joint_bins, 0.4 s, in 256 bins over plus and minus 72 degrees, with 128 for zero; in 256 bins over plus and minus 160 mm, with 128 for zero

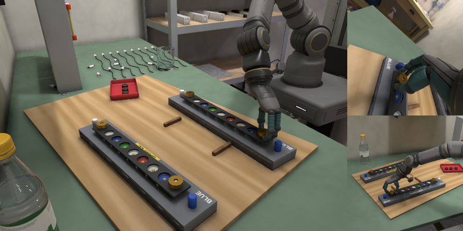R joints 17 37 49 98 2 31 -53, 479 254 69, 1 -1 -100, 33 95 -1, 33, tips 13 17 105, 18 62 105, 3 62 105. Torso joints 462. Base. Camera 911 654 411, -38 -80 -47, -90 44 -3

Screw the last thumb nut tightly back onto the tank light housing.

110 164 136 72 109 200 69 106 128 128 128 128 128 128 128 128 128 128 128 128 128
